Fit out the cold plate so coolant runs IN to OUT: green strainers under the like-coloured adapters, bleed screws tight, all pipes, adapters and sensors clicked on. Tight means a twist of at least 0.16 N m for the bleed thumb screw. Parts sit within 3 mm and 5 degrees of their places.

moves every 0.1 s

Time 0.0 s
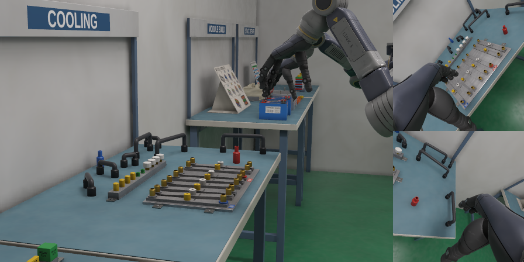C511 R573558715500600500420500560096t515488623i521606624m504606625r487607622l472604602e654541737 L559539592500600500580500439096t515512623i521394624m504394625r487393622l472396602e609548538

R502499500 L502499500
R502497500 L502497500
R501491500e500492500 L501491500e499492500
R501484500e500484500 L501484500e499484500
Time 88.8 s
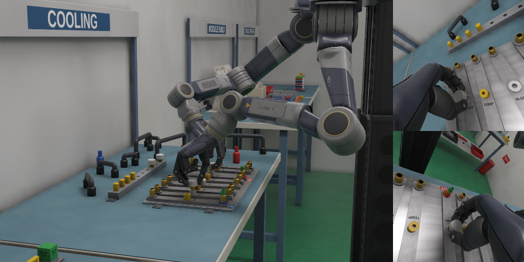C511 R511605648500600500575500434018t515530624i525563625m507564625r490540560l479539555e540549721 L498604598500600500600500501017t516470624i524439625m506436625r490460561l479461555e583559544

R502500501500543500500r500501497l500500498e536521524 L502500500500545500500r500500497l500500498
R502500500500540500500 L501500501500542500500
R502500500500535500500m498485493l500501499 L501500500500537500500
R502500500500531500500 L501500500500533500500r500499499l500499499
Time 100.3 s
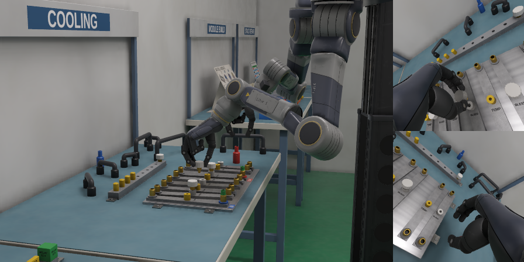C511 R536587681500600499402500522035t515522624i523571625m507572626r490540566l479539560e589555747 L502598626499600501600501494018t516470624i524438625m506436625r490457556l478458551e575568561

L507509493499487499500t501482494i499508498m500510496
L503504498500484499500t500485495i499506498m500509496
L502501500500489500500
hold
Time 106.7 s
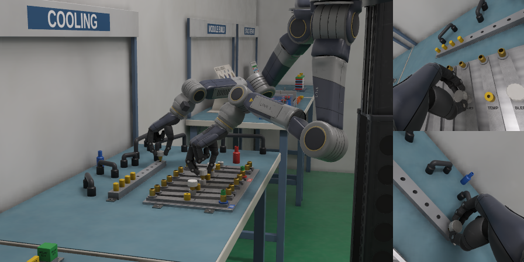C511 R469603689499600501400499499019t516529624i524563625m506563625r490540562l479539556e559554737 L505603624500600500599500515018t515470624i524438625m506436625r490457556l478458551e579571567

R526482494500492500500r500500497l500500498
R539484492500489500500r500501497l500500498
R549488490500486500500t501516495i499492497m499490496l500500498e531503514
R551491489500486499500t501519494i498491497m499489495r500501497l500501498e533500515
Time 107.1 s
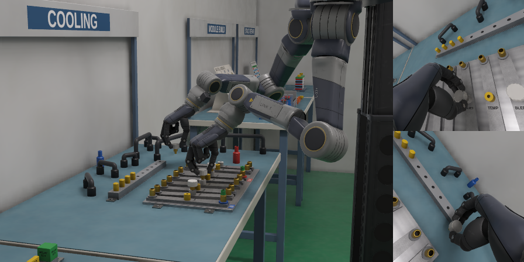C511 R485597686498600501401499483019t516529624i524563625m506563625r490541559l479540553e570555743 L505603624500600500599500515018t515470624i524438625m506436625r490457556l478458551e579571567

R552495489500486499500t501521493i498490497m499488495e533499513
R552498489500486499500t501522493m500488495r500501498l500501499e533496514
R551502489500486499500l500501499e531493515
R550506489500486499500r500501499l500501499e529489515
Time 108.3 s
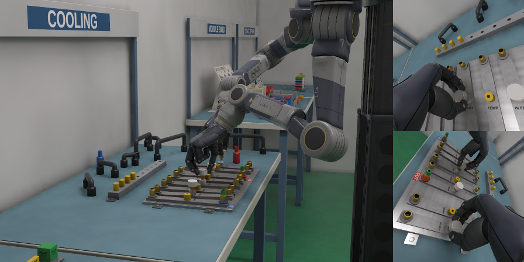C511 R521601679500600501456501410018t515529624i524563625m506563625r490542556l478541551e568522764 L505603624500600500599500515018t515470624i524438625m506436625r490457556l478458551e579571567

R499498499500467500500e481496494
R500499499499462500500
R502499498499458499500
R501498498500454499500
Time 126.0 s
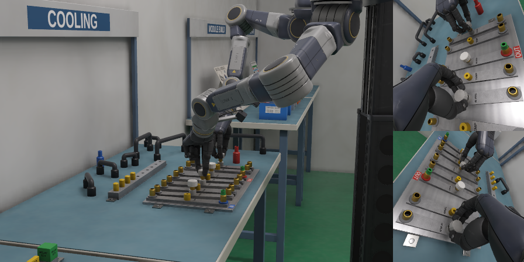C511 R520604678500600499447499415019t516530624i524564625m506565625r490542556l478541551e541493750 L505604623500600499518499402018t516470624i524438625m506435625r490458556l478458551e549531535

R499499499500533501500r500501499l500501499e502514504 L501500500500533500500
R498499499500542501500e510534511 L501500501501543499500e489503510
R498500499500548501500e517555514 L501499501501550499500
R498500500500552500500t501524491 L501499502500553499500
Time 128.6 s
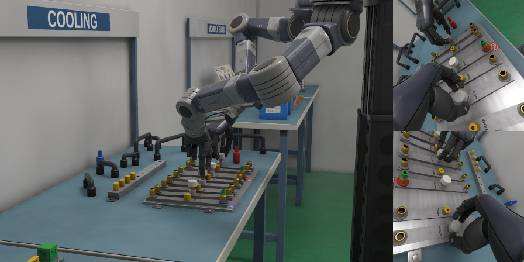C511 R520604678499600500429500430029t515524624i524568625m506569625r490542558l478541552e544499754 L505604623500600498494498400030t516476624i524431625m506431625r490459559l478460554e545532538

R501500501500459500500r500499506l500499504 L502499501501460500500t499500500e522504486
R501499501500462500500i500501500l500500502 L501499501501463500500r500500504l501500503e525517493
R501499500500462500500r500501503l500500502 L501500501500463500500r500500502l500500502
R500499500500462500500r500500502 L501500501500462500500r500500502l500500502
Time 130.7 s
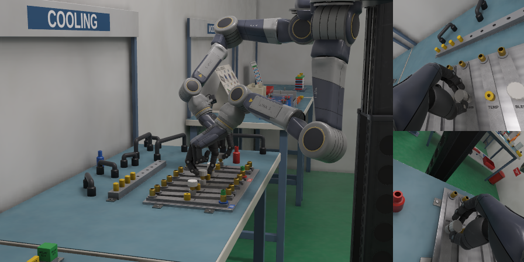C511 R520604679500600500583500445021t515529625i524565626m507566626r490540566l478539560e529504737 L505603623500600499599500514022t515472625i524436626m507434625r490460566l479461559e578571567

Rt501512496i499495498m500494497r500500498l501501498 Lt500492498i499504499m499503499r500500499
Rt502521492i498490496m499489495r500500497 Lt501483494i499508497m499508496r500500497l500500498
Rt503525491i498487496m499487495l501500497 Lt503475491i498512496m499512495l501500497
R501499500500510500500t503523491r500500497l501500497 L500499500500510500500t503477492r500500497
R502499500500532500500r500500497 L500499500500532500500t503477492i498512496m500512496r500500497l501499498
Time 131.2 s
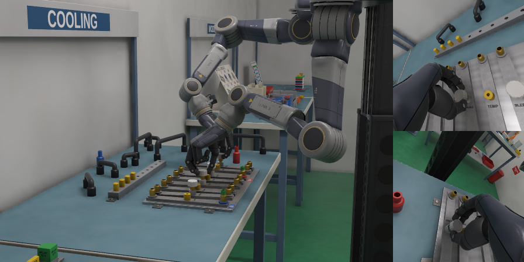C511 R520604679500600500580500440018t515531624i524564625m506565625r490540563l479539557e530504739 L505604624501600499600499508018t515469624i523437625m506435624r490460563l479461557e578571565

R502500500500548500500t503523491r500500497l500500498 L501499500501548500500r500500497l500500498
R501500500499551500500r500500497l500500498 L502500500501552500500t502476491m500510496r500500497l500500498e473452440
R501499500499549501500 L502500500501550499500r500500497l500500498
R501499499500543501500r500501497l500501498 L502500500501544499500
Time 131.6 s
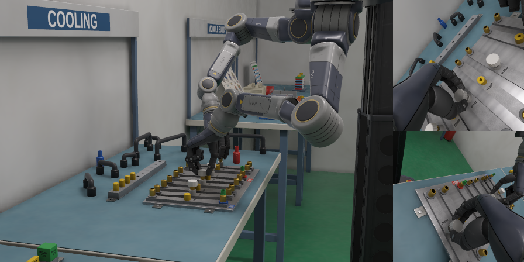C511 R520604679500600500519500402018t515531624i524564625m506565625r490540559l479539554e541500751 L505604623501600499579499439018t516469624i523437625m506436625r490460559l479460554e566551540

R500499499500538500500 L502499500501538500500r500499498l500499498
R500499499499535500500 L502499500501534500500
R500499499500529501500t502524491r500501499l500501498 L501499501501529499500
R500499500500523501500 L501499501501524499500t501476491r499499499l500499499
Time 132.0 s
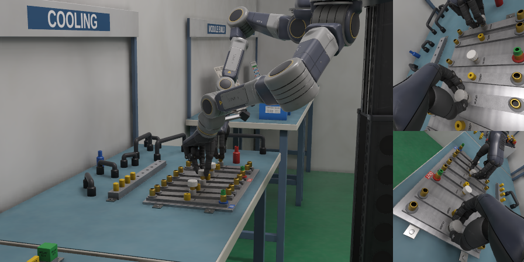C511 R520604678500600500467500406018t515531624i524564625m506564625r490541557l479541552e542494751 L505604623500600499539499408018t516470624i523437625m506436624r490460557l478459552e551532534

R499499499500521501500e495497495 L501499501501521500500
R499499499500521501500r499501499 L501499501500521500500
R499499500500524501500e500509500 L501499501500524500500r500498499
R498499499500535501500e505522507 L501499501500535500500
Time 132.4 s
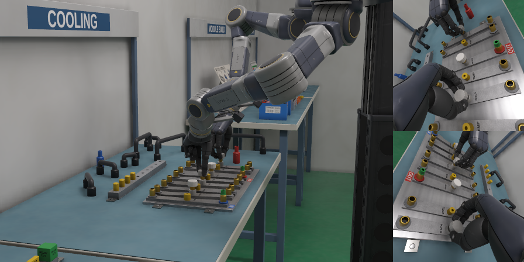C511 R520604678500600500441499419018t515530624i524563625m506564625r490542556l478541551e541495751 L505604623500600499511499401018t516470624i524437625m506436624r490459557l478458551e546530537

R498499499500545500500e516546514 L501499501500546499500
R499500500500550500500 L501499501501552499500
R499500500500553500500e510567495 L501499501501554499500e464497540
R498499500500555501500 L502499501500555499500
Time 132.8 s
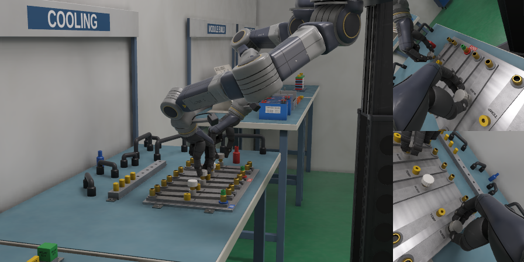C511 R520604678500600499401500485018t515530624i524563625m506563625r490542556l478541551e547518753 L505604623500600500437499422018t516470624i524437625m506436624r490457556l478458551e533530550

R498499500501555501500e504569470 L502499501500555499500e466489549
R498500501501555500500e503562461 L502499501500556499500
R499500501500553500500e502551459 L502499502499553499500
R500499501501535501500 L502499502499535499500t499476491
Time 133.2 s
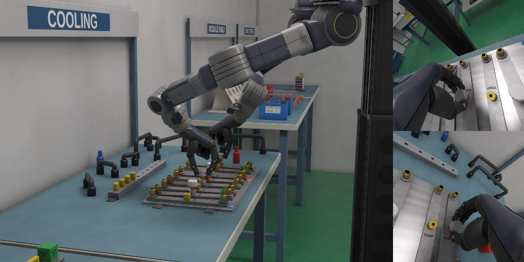C511 R520604678500600499421501562018t514530624i524562625m506563625r490542556l478541551e549545739 L504604623500600500400500493018t517469624i524437625m506436624r490457556l478458551e520525570

R500499501501513501500
hold
hold
Rt501514496i499494498m500494498 Lt499487496i499507498m500506498
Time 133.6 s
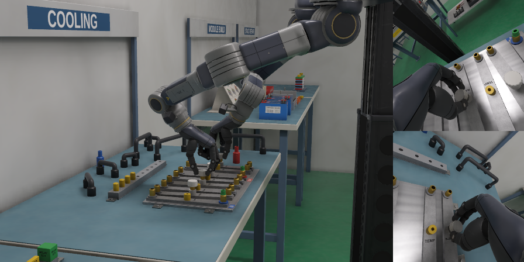C511 R520604678500600500429500570018t514530624i524563625m506564625r490542556l478541551e549548736 L504604623500600500400500504018t517469624i524436625m506436624r490457556l478458551e519524573

R500500501500499500500t500501500i500499500m500499500 L503499501t500499500i500501500m500501500
Rt500499500i500501500m500501500 L503499501500499500500t500501500i500499500m500499500
R500500501500495500500t500498500i500503500m500503500 L503499501500495500500t500502500i500497500m500497500
R500499501500476500500t500497500i500504500m500504500e494475519 L503500500499476500500t499503500i500496500m500496500
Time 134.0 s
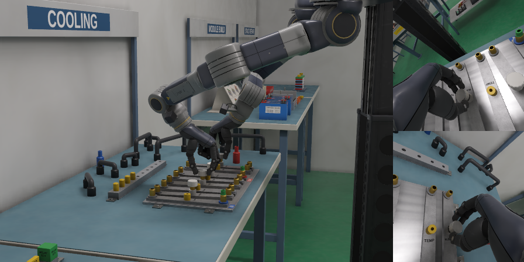C511 R520604678500600500423500564024t514527624i524565625m506566625r490542556l478541551e549547736 L504604624500600500400500497024t517472624i524434625m506434625r490457556l478458551e520525572

R500499500500456501500t500496500i500505500m500505500r500499502l500499501 L503500499499456500500m500497500
R501500500500447500500m500503500r500500504l500499503e493439537 L502500498500447500500t500502500m500499500e524512455
R503500500500445500500r500499503l501497504 L502499499500445500500
R503499500500444500500i500501500r500499506l501499505e497431525 L502500499500446500500e534510455
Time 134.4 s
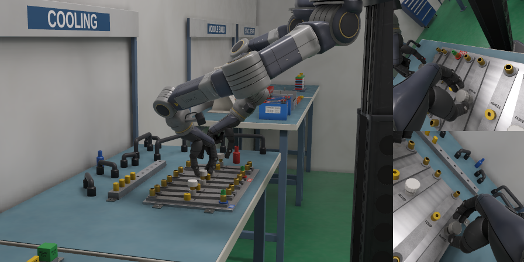C511 R519604678499600500400499492031t515523624i524569625m506569625r490541560l478539554e546524751 L505604623500600499433500426028t517475624i524431626m506432625r490457556l478458551e530529554

R503499500500445500500t500501500m501500500 L502500499500446501500t500501500r500501501l500501501
R502499500500447500500r500499505l500500502e494441504 L502499499500448500500e535503464
R502499500500449499500r500500502l500500502 L502499500500450500500t499501500m500499500r500502503l500500503
R502499501500453499500r500500502 L501500500500455501500i500499500r500501506l500501503
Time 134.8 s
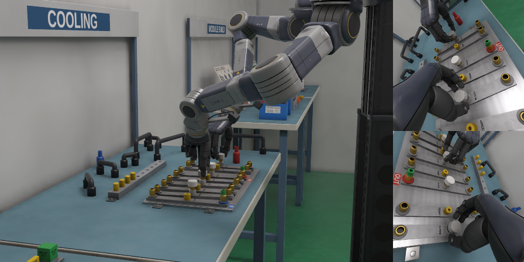C511 R520604678499600500435500424031t515524624i524569625m507569625r490540565l478539558e543499753 L505604623500600498503498400029t516476624i524431626m506431625r490459558l478459553e544531538

R502499501500459499500l501500502 L501500501501460501500e522505486
R502500501500463500500 L502499501501463500500t499500500r500500503l501502504e531526494
R501500500500462500500 L502499501500462500500r500500502e537540503
R501499500500461500500 L500500500499460500500r500500502l501501503
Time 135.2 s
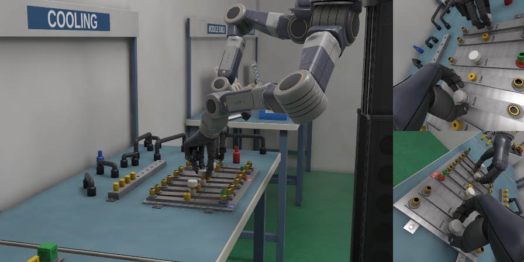C511 R520604679499600500489500401030t515524624i524569625m507569625r490540566l479539559e540492749 L506604624501600500557499418030t515476624i524430626m506431625r490459563l478461558e558540535

R501499500500459500500 L500500500499459500500r500500502
R501499499499455499500e486513486 L499500500499455501500r500500502l500500502
R501499499500452499500e489526490 L499500500499451501500
R502500501501450500500e488530486 L499500500499448501500e531547562
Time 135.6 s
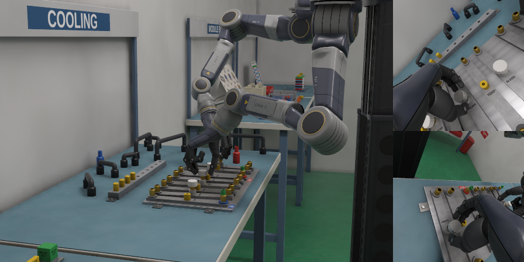C511 R520604678499600499555500417030t515524624i524569625m507569625r490540566l479539559e534497744 L505603624500600501596500474030t515476624i524430626m506431625r490459566l478461560e573561549

R502500502501450500500e482524476 L500499499499448501500
R501500501501467499500 L503501499499466500500
R501499499501488499500 L504503498498487499500
L502502498
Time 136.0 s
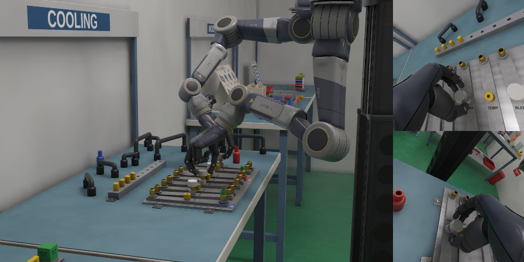C511 R520604679500600500583500445031t515524624i524569625m507570625r490540566l479539559e529503737 L505604624500600500599500515030t515476624i524430626m506431625r490459566l478461560e581572569

R502499499500500500500
hold
Rt500504500i500497500m500497500 Lt500497500i499504500m500502500
R501500500t500506500i500496500m500495500 Lt500495500i499506500m500504500
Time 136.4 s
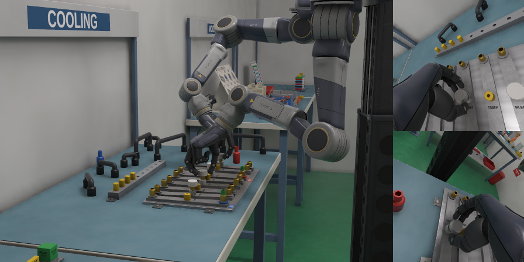C511 R520604679500600500583500445027t515526624i524568625m507568625r490540566l479539559e529503737 L505604624500600499599500515027t515474624i524432626m506432625r490459566l478461560e581572569

Ri500496500m500495500 Li500506500
Rt500505500i500496500m499500500 Lt500496500i500506500m501504500
Rt501500500i500495500m500501500 Lt499500500i500501500m501500500
Rt500504499i500499500m500497499 Lt500492498i499504499m500503499r500500499l501500499
Rt501513496i499495498m500492497r500500498l500501498 Lt501484495i499508497m499507497r500500497l501500497
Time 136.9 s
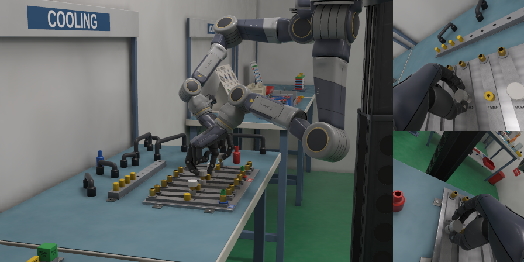C511 R520604679500600500583500445021t515529625i524565626m506566625r490540566l479539559e529503737 L505604624500600499599500515021t515471624i524436626m506434625r490459565l479461559e581572569

Rt502519494i498492497m499490496r500500497l500500497 Lt502477492i498512496m499510496
R501500500500503500500l501500497 L501500499500503500500m500510496r500500497l501500497
R501499500500521500500i499491497m500491497r500500497l501501498 L501499499500521500500t502478492i498512496m500511496r500500497l501499497
R501499500500542500500t502517494m500490497r500500497l501501498 L501499499500542500500t502478492i498513496
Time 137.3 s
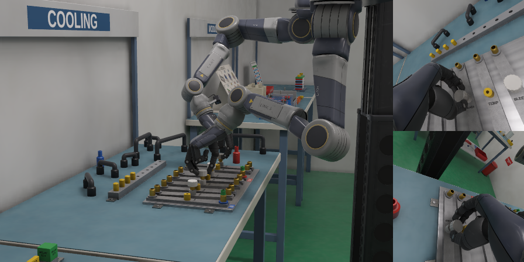C511 R520604679500600500569500428019t515531624i524564625m506565625r490540562l479540556e531503740 L505604624500600499600500492018t516470624i524438625m506435625r490459561l479461555e579570564

R501499499500551500500t502520493i498490497m500489496l500500498 L502500499501551500500t502476492m499511496r500500497l500500498
R501499499500551501500t503523492i498489497m499488496r500500497l500500498 L502500499501551499500t502476491l500500498
R501499500499546501500t503524491i498488496l500500498 L502500500501547499500m500511496r500499497l500500498
R500499500499541500500r500501497l500501498 L501500500501542499500l500499498
